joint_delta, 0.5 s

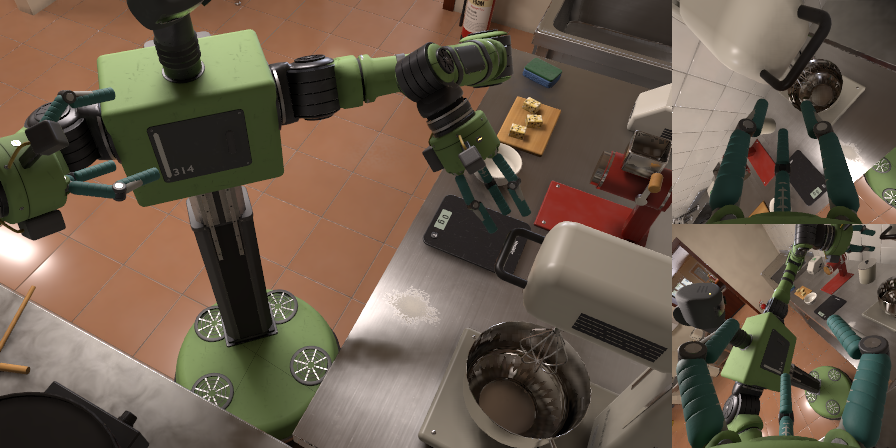R joints 97 38 -42 85 -26 90 -32, 342 -76 1551, -45 84 -29, 89 46 -4, 102. L joints 119 82 -80 131 -110 102 53, 440 393 1370, 68 35 -65, 30 -94 -19, 45. Torso joints 890. Camera 862 11 2020, -58 18 -79, 29 96 0

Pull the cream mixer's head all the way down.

R507496499494500501504500 L547349489467506574561500 T496
